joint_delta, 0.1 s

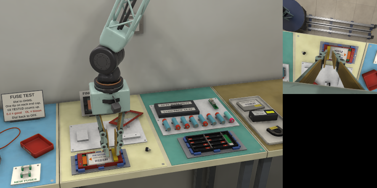R joints 74 50 104 0 26 62, 247 -743 48, 0 0 -100, 70 -72 1, 20. Torso joints 230. Base. Camera 994 -158 768, -75 -47 -48, -53 85 -1

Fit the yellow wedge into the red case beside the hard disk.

R498507489500505502500 B500500500
